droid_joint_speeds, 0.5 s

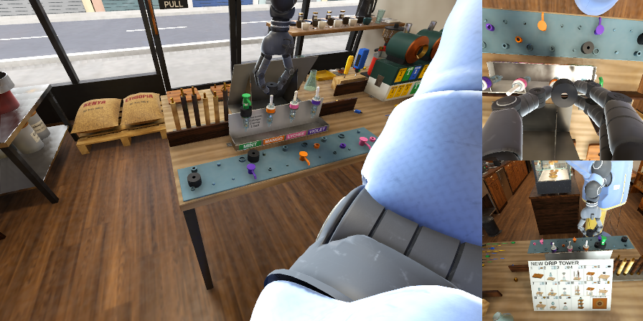R joints -7 127 -1 101 -70 35 46, 590 -697 1053, 1 4 -100, 43 90 4, 36, tips 0 -29 176, 15 29 178, -15 30 177. Torso joints 550. Base. Camera 113 -67 1374, 54 -52 -66, -70 -71 0

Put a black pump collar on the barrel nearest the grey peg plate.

[-0.09, -0.02, -0.01, -0.09, 0.04, -0.03, -0.06, 0.86, 0.000, 0.000, 0.000, 0.000, 0.000, 0.000, 0.000, 0.000, 0.000, 0.000, 0.000, 0.000, 0.000]
